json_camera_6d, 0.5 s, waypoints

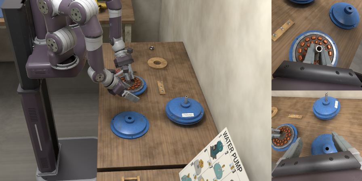R -22 12 1477, 63 38 67, 42 56 -71, 94. L -33 -69 1725, 33 94 1, -85 31 -42, 19. Base. Camera 1080, 2 -79 -61
{"right": {"position": [-0.022, 0.012, 1.477], "rotation": [0.646, -0.738, -0.194, 0.425, 0.559, -0.712], "gripper": 0.094}, "left": {"position": [-0.033, -0.069, 1.725], "rotation": [0.399, -0.129, -0.908, -0.854, 0.309, -0.419], "gripper": 0.019}, "base": [0.000, 0.000, 0.000]}

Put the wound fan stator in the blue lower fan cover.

{"right": {"position": [-0.022, 0.012, 1.477], "rotation": [0.646, -0.739, -0.194, 0.425, 0.559, -0.712], "gripper": 0.094}, "left": {"position": [-0.034, -0.069, 1.725], "rotation": [0.399, -0.128, -0.908, -0.854, 0.309, -0.419], "gripper": 0.044}, "base": [0.000, 0.000, 0.000]}
